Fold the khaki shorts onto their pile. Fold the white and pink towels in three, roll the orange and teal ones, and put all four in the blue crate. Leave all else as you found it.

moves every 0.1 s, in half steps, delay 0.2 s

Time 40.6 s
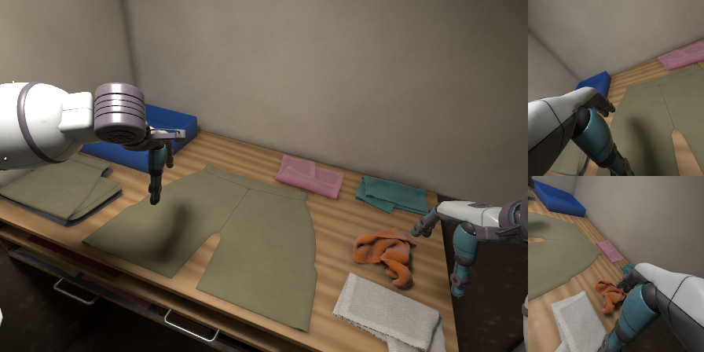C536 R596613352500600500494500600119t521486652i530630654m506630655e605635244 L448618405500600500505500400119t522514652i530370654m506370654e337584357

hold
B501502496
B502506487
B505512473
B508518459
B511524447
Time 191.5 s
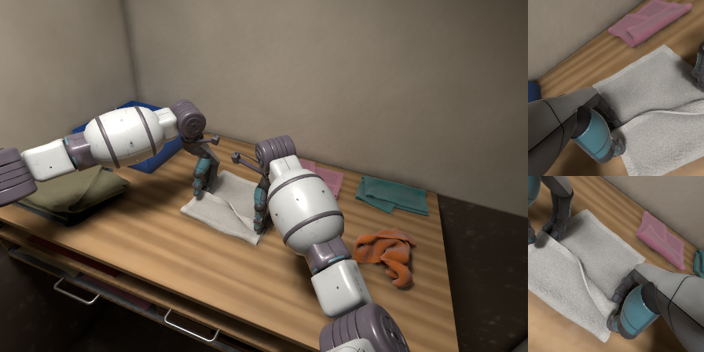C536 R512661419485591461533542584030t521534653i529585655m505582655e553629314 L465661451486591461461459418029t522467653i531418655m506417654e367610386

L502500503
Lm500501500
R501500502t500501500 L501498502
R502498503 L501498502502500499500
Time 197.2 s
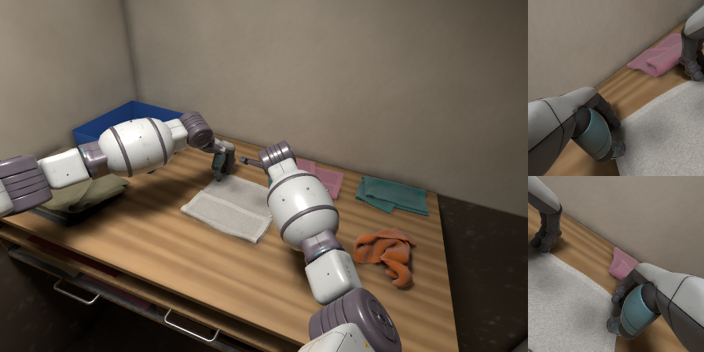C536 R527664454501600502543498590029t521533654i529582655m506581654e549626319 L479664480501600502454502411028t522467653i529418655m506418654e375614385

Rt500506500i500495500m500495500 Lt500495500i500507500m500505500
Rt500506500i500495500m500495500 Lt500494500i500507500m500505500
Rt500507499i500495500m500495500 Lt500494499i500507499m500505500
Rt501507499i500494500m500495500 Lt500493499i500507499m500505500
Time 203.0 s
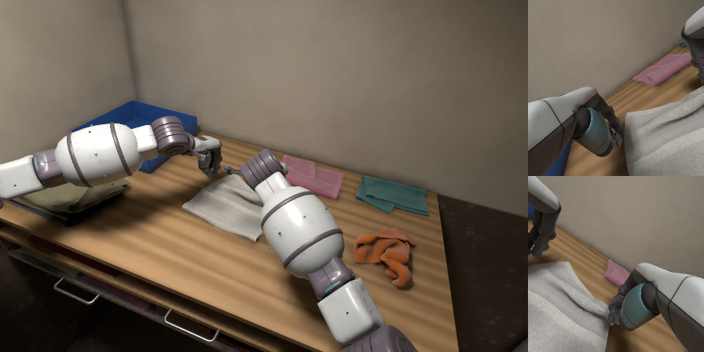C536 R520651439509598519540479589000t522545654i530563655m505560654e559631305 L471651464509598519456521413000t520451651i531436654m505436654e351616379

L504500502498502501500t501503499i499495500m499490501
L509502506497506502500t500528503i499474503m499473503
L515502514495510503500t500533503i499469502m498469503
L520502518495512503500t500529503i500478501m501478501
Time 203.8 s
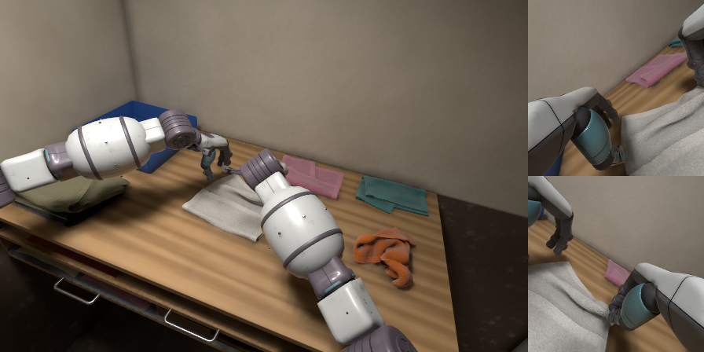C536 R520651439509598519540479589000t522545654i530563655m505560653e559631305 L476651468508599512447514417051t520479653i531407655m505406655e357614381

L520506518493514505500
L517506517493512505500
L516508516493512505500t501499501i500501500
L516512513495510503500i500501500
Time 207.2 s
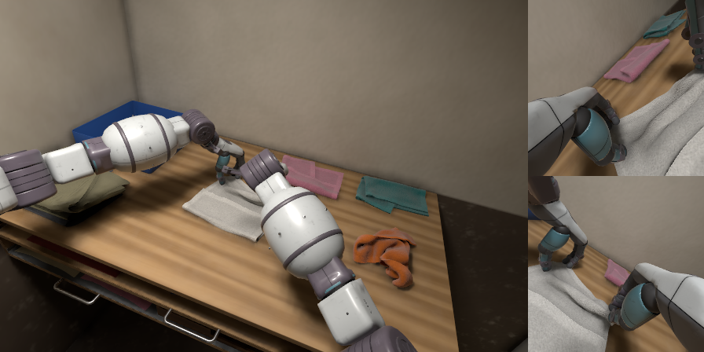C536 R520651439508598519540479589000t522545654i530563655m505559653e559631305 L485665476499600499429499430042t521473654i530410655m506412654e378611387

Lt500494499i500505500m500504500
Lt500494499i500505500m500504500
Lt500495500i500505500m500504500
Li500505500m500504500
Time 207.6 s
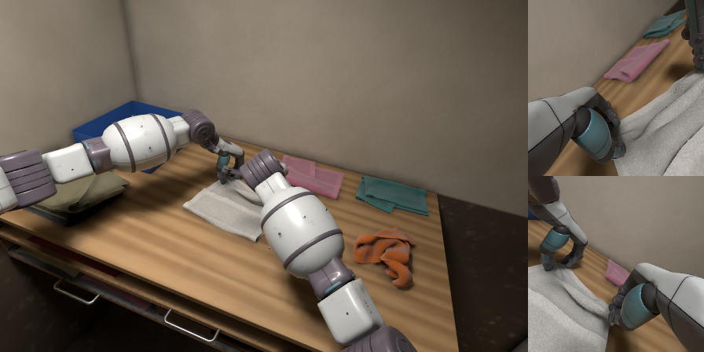C536 R520651439508598519540479589000t522545654i530563655m505559653e559631305 L485665476499600499429499430031t522468654i530415655m506417654e378611387

Lt500497500i500506500m500504500
Lt500495500i500506500m500504500
Lt500494500i500506500m500504501
Li500506500m500504501
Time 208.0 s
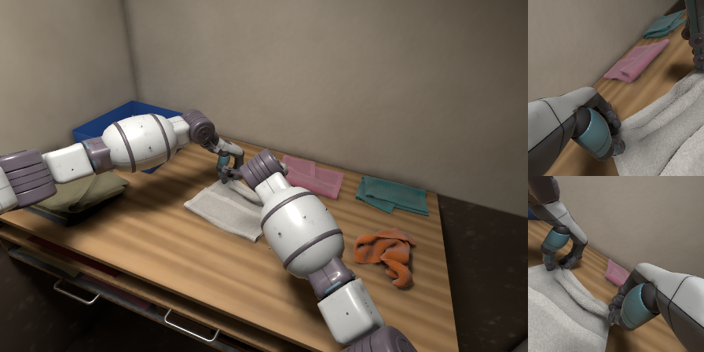C536 R520651439508598519540479589000t522545654i530563655m505559653e559631305 L485664476499600499429499430022t522464654i530420655m506422654e378611387

Lt500494500i500506500m500505500
Lt500494499i500507499m500506499
Lt500493499i500507499m500506499
Lt500493499i500502499m500505500
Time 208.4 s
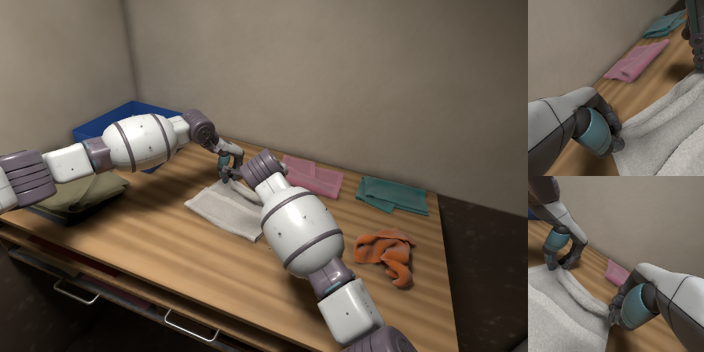C536 R520651439508598519540479589000t522545654i530563655m505559653e559631305 L485664476499600499429499430012t522459654i530426655m506426655e378611387

Lt500498499m500505500
Lm500505500
Lm500505500
Lm500505500
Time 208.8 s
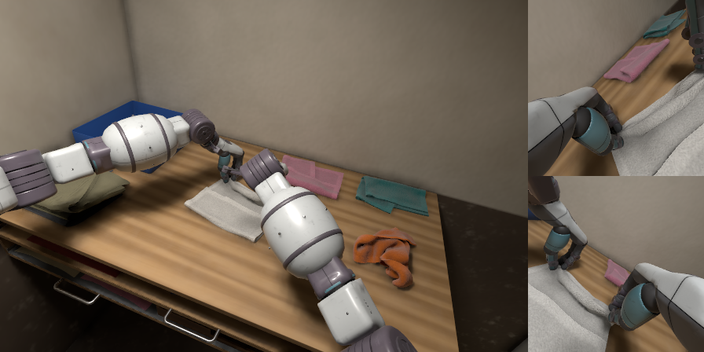C536 R520651439508598519540479589000t522545654i530563655m505559653e559631305 L485665476499600499429499430005t521456654i530429655m506433655e378611387

Lt501492498i500504499m500501499
Lt502479493i499512495m500505496
Lt504467487i499520492m501509494
Lt505465485i499521491m501510494
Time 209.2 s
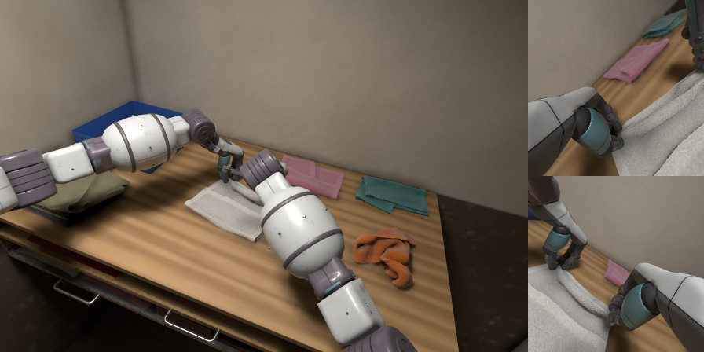C536 R520651439508598519540479589000t522545654i530563655m506559653e559631305 L485665476499600499429499430003t521457653i530429654m506437654e378611387

hold
hold
hold
Lm501511494
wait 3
L498502501
L497498502500498500500e494494502
R500500500 L494490502502496499500e486492500
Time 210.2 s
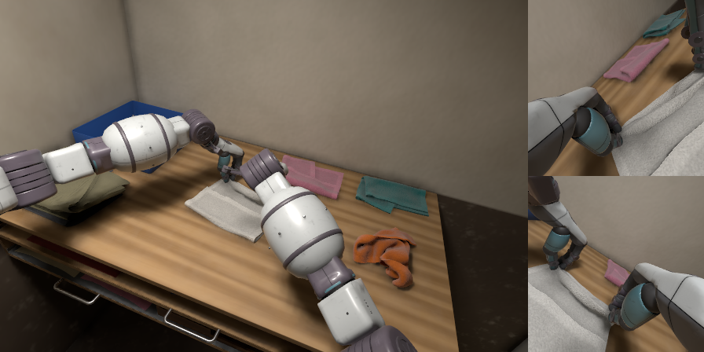C536 R520651439509598519540479589000t522545654i530563655m506559653e559631305 L485665476499600499429498430000t520454653i528432654m507436654e378611387

L492482499503494498500e478494501
R500498497 L490474497504492495500e474498498
R499500496 L488474494505492494500e470500496
L487472495507492495500
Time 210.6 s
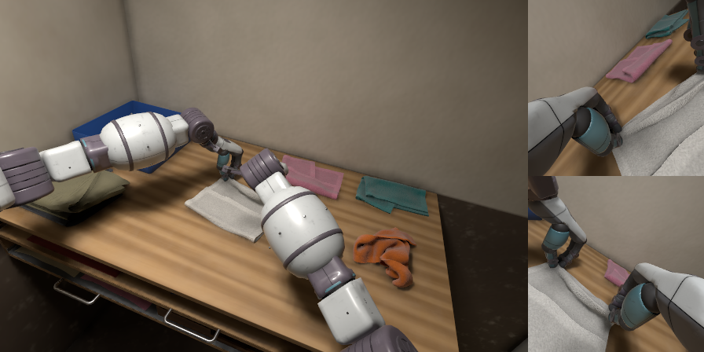C536 R520651439508598519540479589000t522545654i530563655m506559653e559631305 L484663476499600499430499428000t520454653i528431654m507436654e375609387

R500500497 L485476493507490495500
R499502496 L485480489507490495500
L482480488507490495500i501520491
R499498498 L481478487507488495500
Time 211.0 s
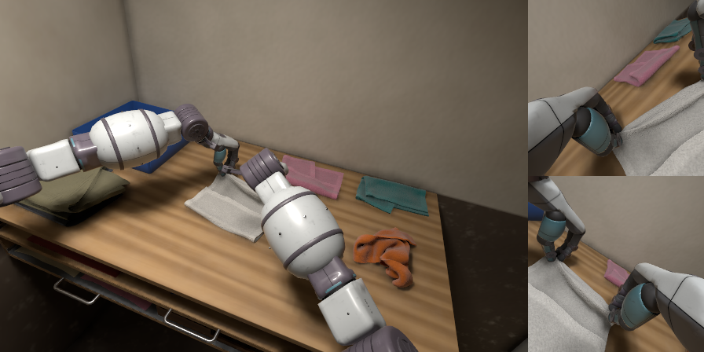C536 R520650438508598519540479589000t522545654i530563655m506559653e559631305 L482657475503600504436506424000t520454653i528432654m507436654e369609386

L478482483508488494500
R499500496 L479482481508488494500
L477482482508488494500
Rm501491495 L479486481508488494500
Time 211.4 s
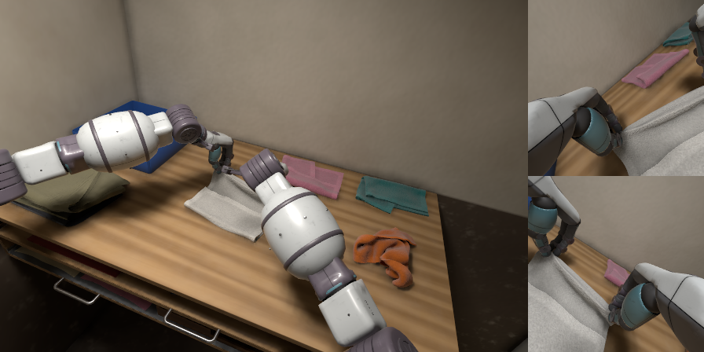C536 R520650438508598519540479589000t522545654i530563655m506559653e559631305 L478652472507599510443512419000t521453653i530432654m507436654e361611384

R500500497 L480492482507490495500
L486494488505494497500
L491496494503496498500
L498498497
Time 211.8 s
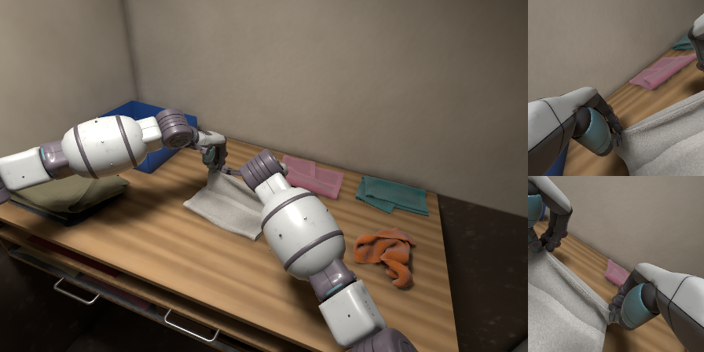C536 R520650437508598519540479589000t520552652i530561654m505556652e559631304 L474649468510598517450519415000t520453652i530432654m507436654e354613381

hold
Rt502501500i500498499m501507502
Ri500500499
Rt502503500
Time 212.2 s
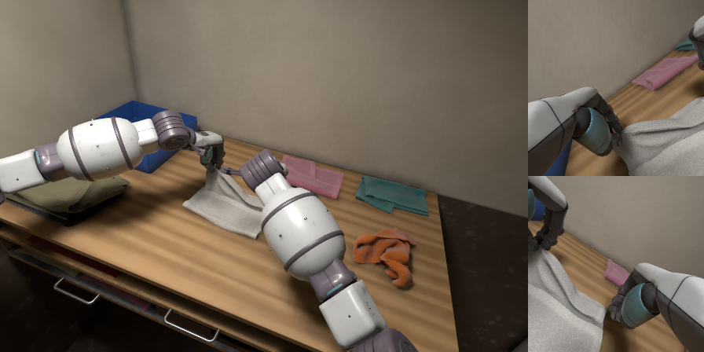C536 R520650437508598519540479589000t520552652i530561654m505556652e559631304 L473648467511598518452521415000t520453652i530432654m507436654e352614380

Rt504524490i499483492m501496498
Rt504523490i499483492
Rt502514494i498488495m500496498
Rt501508496i497493497m500499499
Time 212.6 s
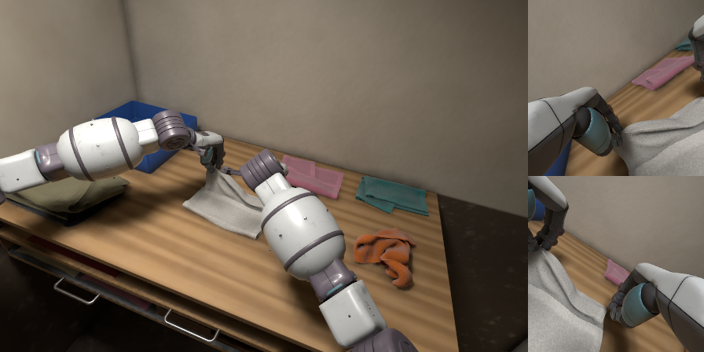C536 R520650437508598519540479589000t520552652i530565655m506562653e559631304 L473649467511598518452521415000t520453652i530432654m507436654e352614380

R500502500t500498499i498501499m499507501 L500502500
R498504501498500501500t500480501i500518501m499519502 L500504503498500501500
R498506504495500503500t500467502i501530502m499530503 L502508506
R499504506491500504500i499522501m500523501 L504508509498502501500
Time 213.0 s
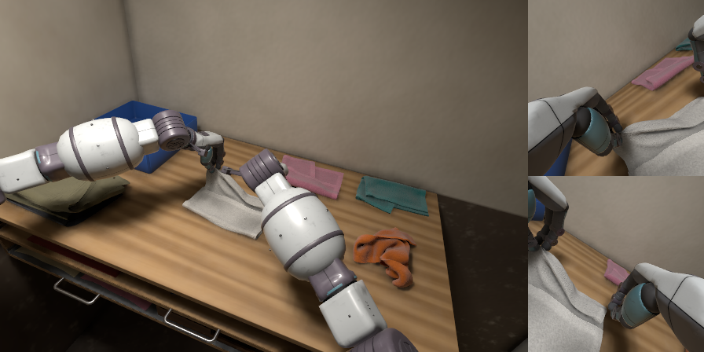C536 R520650437508598519540479589000t520554651i531564655m506562653e559631304 L473649467511598518452521415000t520453652i530432654m507436654e352614380

R497506507489500505500i499516500m500516500 L505512511497504502500
R496508505489500505500t500495500i499506499 L505512514497504502500
R496512505489500505500m500503500 L506514513497504502500
R496508505489500505500 L508514514497504502500
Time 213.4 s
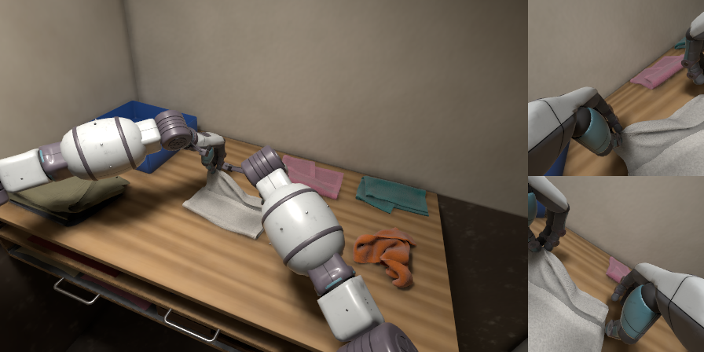C536 R520651437506599514541484590045t520524653i531589656m505589655e558631307 L473650468510598517451519415000t520453652i530432654m507436654e354613381

R496508508487500506500t501501500i499500500 L508514514495504503500
R496508508487500506500i499499499m501500499 L505516514e516490508
R497510507488500504500 L506516513497502502500e513492508
R497510507488500504500 L506514513497504502500e516496506
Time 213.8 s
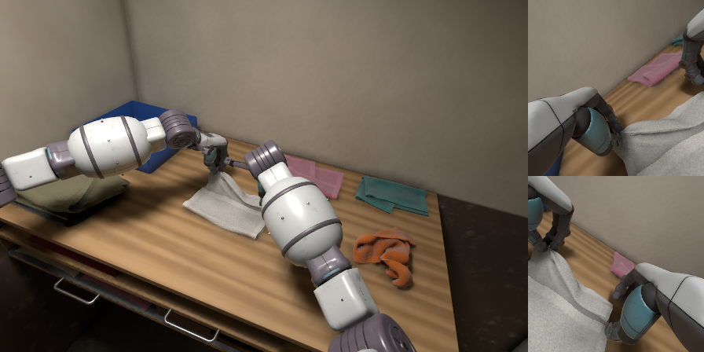C536 R518653438502600505541495591052t520522653i531594655m505594655e556629310 L475653472508599513448515416000t520453652i530432654m507436654e358613382

R496510505489500505500 L506514513494504502500
R497506507489500505500 L506512513497504502500
R497510507487500506500 L506514513497504502500
R497510507489500505500 L506516513497504502500
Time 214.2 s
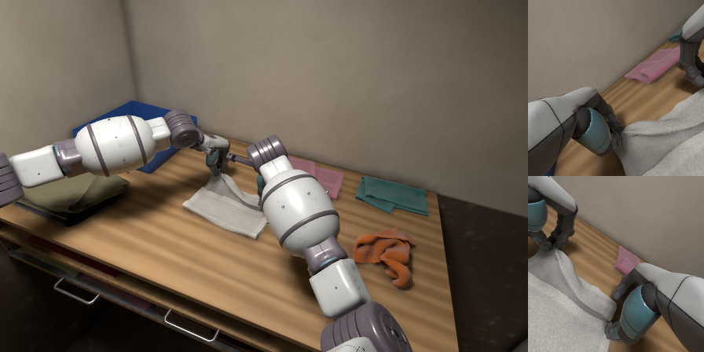C536 R517655440498600496541504591050t521522653i530593654m506594654e553628314 L476656474507599510445512417000t520453653i530432654m507436654e362612384

R497508507489500505500 L506512513497502502500
R498508504491500504500 L504510509497502502500
R498504504494500502500 L503506508498502501500
L501504504
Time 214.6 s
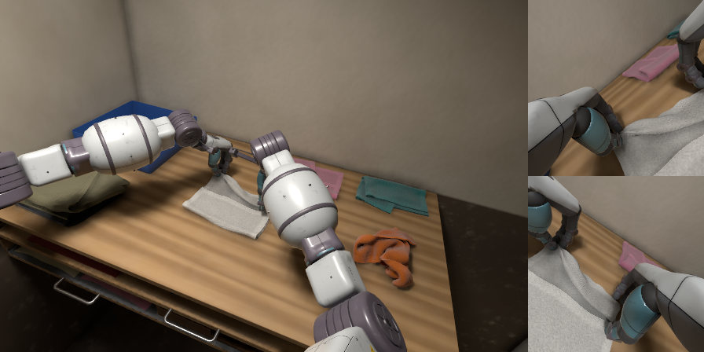C536 R517657440495599489541513591050t521522653i530593654m506594654e550626318 L477659476505600507443509418000t521453653i530432654m507436654e366611385

R498500501498500501500 L501502502
hold
hold
hold
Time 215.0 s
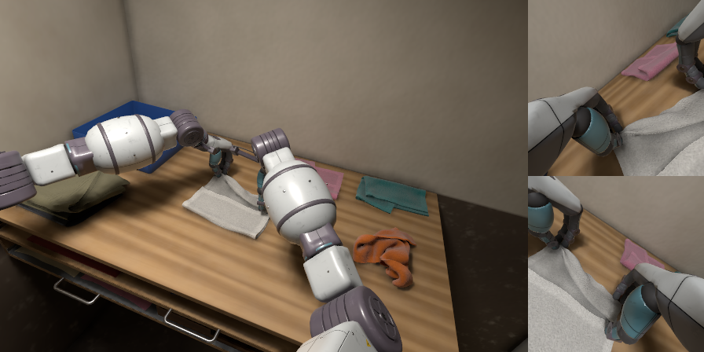C536 R516658441493599484540517590050t521522653i530593654m506594654e549625319 L478661478504600506443507419000t521453653i530432654m507436654e367611385

R499502498
R495502496
R492506496
R490508497
R492510499
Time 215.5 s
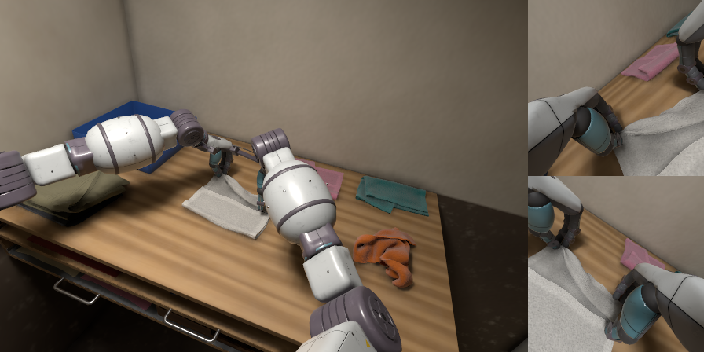C536 R516658441493598484540517590050t521522653i530593654m506594654e549625319 L478661478504600506443508419000t521453653i530432654m507436654e367611385

R497512502
R502516506
R505516511
R505512514
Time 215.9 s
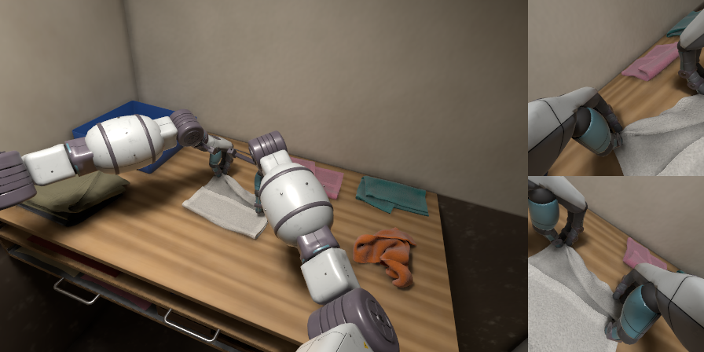C536 R515660440493598484540517590050t521522653i530593654m506594654e548626319 L478661478504600506443508418000t521453653i530432654m507436654e367611385

R506506515
R506502515m500500501e500490510
R509502516i500501501
R509502516
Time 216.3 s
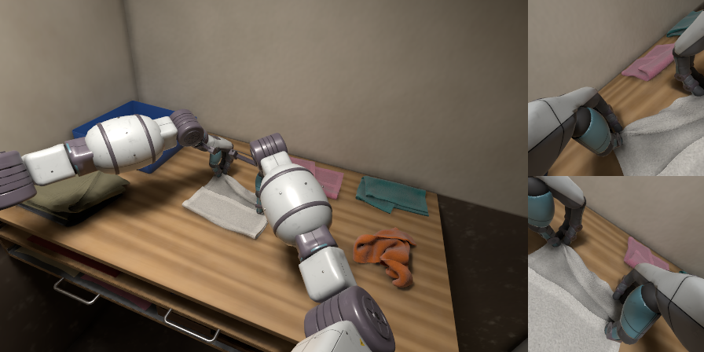C536 R515662443493598484540518590050t521522653i530592654m506593654e547626320 L478660478504600506443508418000t521453653i530432654m507436654e367611385

R505504514
R504504509i500502500
R502504506
R502504503i500503500
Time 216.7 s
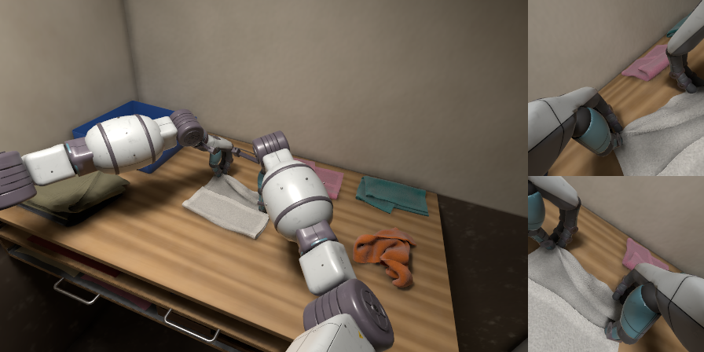C536 R517662446493598484540517590049t521522653i530592655m506593654e546624322 L478660478504600506443508418000t521453653i530432654m507436654e367611385

Rm499502500
Ri500503500
hold
Ri500503501
hold
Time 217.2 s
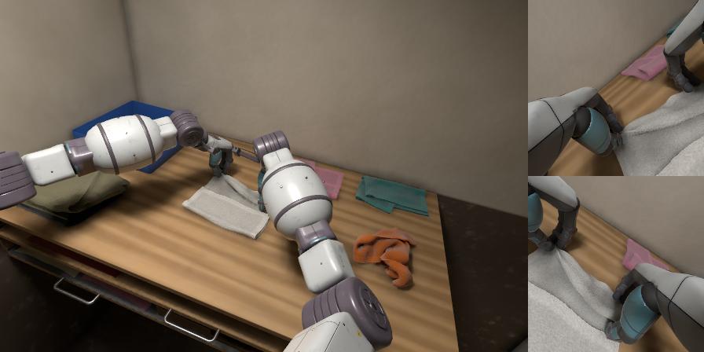C536 R517662447493599484540517590050t521522653i530593654m505593654e546624323 L478661478504600506443508418000t521453653i530432654m507436654e367612385

R503502500i501503501
R503504505m501501501
R506504508
R506504513i500503500
R510504517
R511504522
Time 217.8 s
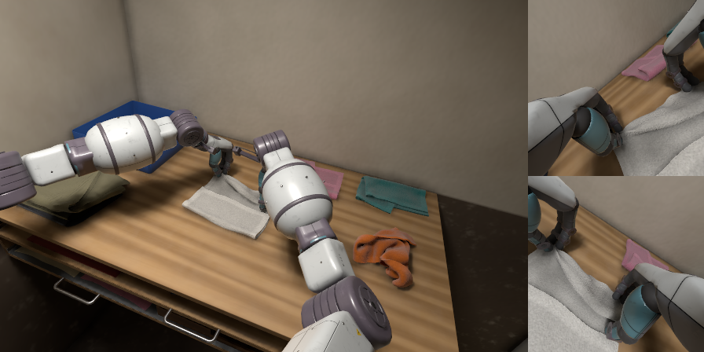C536 R518662448493599484540517590050t521522653i530593655m506593655e545624323 L478660478504600506443508418000t521453653i530432654m507436654e367611385

R512504524
R512504524
R512504524
R512504524
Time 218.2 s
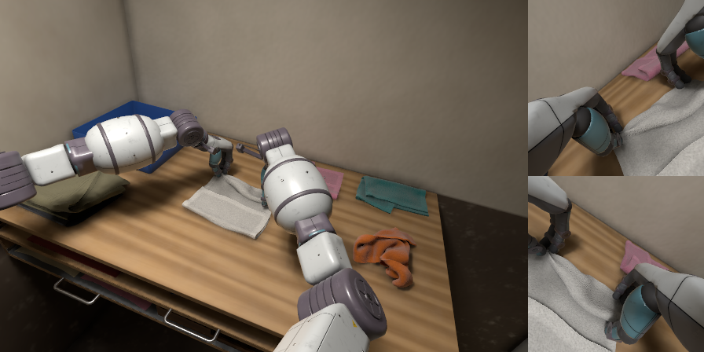C536 R520662452493598484540517590051t521522653i530594655m506593655e543621326 L478661478504600506443508418000t521453653i530432654m507436654e367612385

R512504524m499502500
R511504522
R509504516i500502500
R507504510
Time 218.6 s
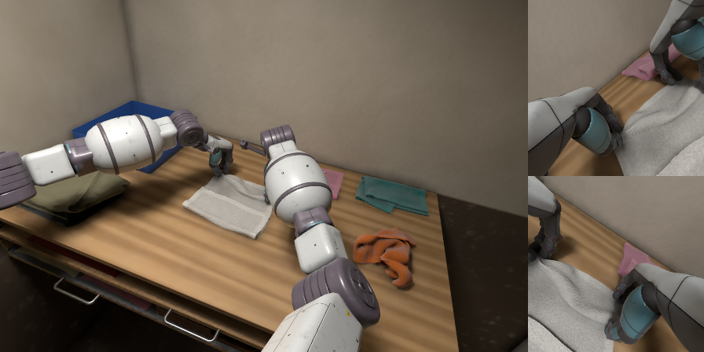C536 R522662457493598484540518590051t521522653i530594655m506593655e541619329 L478661478504600506443508418000t521453653i530432654m507436654e367612385

R505504507i500501500m500501500
hold
hold
hold
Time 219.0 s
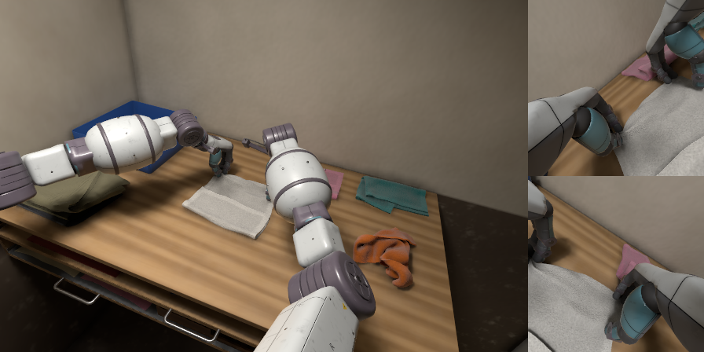C536 R523662459493598484540517590051t521522653i530594654m505594654e539617331 L478661478504600506443508418000t521453653i530432654m507436654e367612385

R500504500502500499500
R499506498m501500500
R499506498503500498500
R498506497508500497500
R499508496509500496500
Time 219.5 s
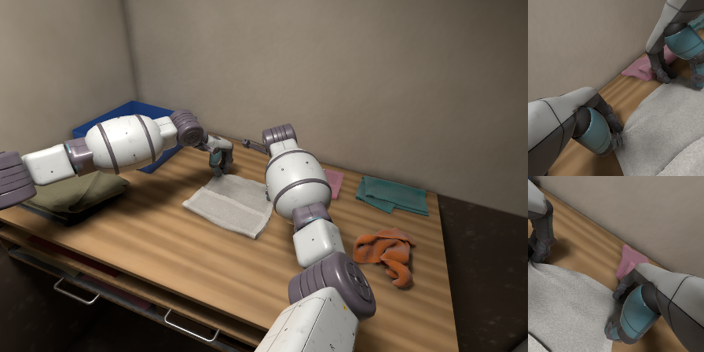C536 R523662459493599485540516590051t521522653i530594654m506594654e540618331 L478660478504600506443508419000t521453653i530432654m507436654e367611385

R499508496511500495500
R499508496511500495500
R498510497511500495500i499501501m499500501e515514480
R499510498509500496500
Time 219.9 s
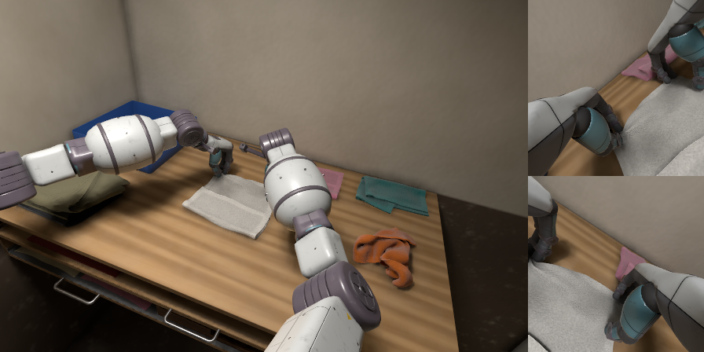C536 R523663459497600492541509591051t521522653i530594654m506594654e542621328 L478661478504600506443508418000t521453653i530432654m507436654e367611385

R499508496508500497500
R500508497506500498500
R500508497
Ri501500499
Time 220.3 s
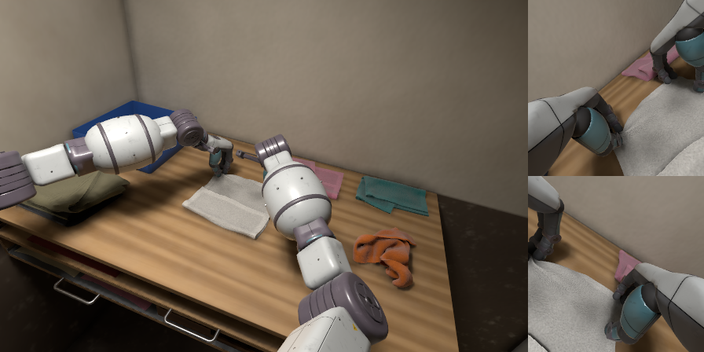C536 R523663459500600500541500591050t521522653i529594655m506593655e544623324 L478660478504600506443508419000t521453653i530432654m507436654e367611385

R502508499500502500500
hold
hold
Rt501501500i500499500m500497499
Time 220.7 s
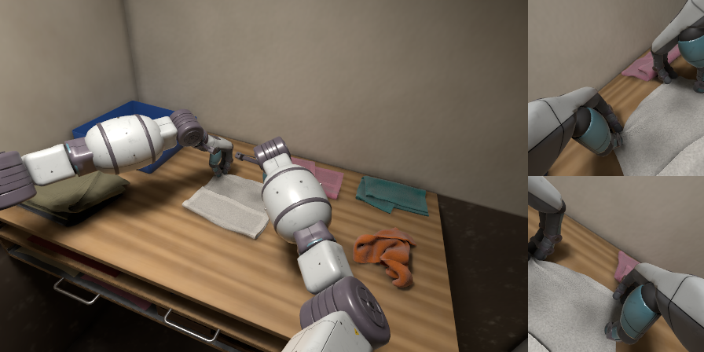C536 R523664459501600502541498591051t521523653i530594655m505593655e545624323 L478660478504600506443508419000t521453653i530432654m507436654e367611385

Rt500505500i500496500m500494499
hold
Ri500496500m500495500
Rt500504500i500496500m500496500
Rt501504500i500496500m500496500
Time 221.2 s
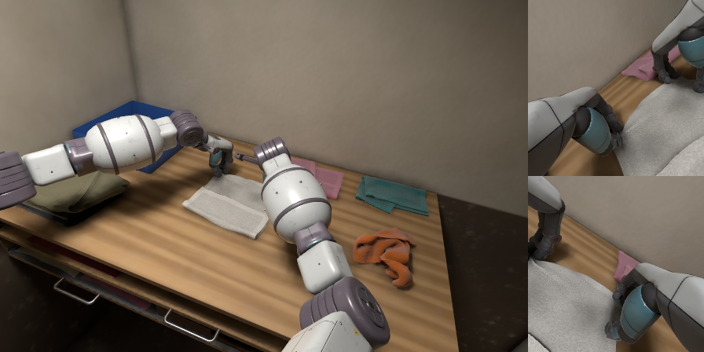C536 R523664459500600502542498591045t521525653i530591654m506589654e545624323 L478661478504600506443508419000t521453653i530432654m507436654e367611385

Ri500496500m500496500
Rt501505500i500496500m500496500
Ri500496500m500496500
Rt500505500i500496500m500496500
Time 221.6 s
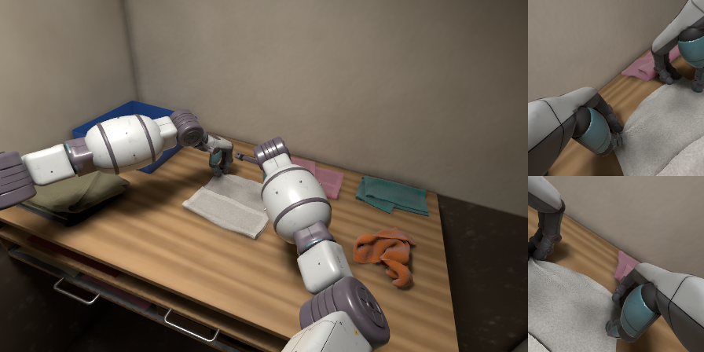C536 R523664459500600502542498591038t521527653i530587654m506585654e545624323 L478660478504600506443508419000t521453653i530432654m507436654e367611385

Rt500505500i500496500m500496500
Rt500506500i500496500m500496500
Rt500506500i500496500m500496500
Rt500506499i500496500m500496500
